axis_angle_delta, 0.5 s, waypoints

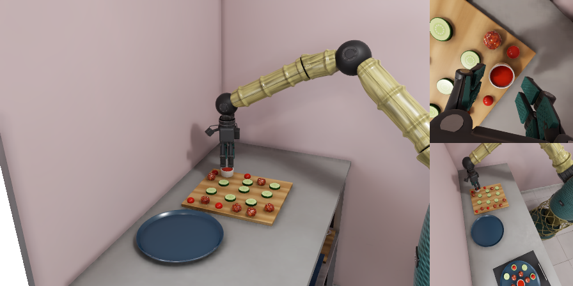R 866 -448 887, -1 0 -100, 24 -97 -1, 64. Base. Camera 384 1049 1659, 31 -86 -41, -94 -33 -1

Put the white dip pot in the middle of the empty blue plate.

position: 0.3 0.1 -4.6; rotation: -0.39 -0.92 0.06 0.2; gripper: 6.4
base: 0.0 0.0 0.0
